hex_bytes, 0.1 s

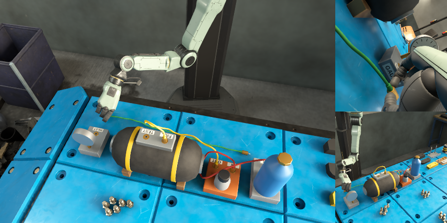R -312 962 699, -46 87 -17, -9 -23 -97, 4, tips 22 39 129, 24 70 130, 8 54 75, -14 52 67. Base. Camera 1790, -2 80 60, 100 3 0

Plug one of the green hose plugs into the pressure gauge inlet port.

8238067E37B3884937FFF8008197F37FF7F37F3800800800800800800800800800
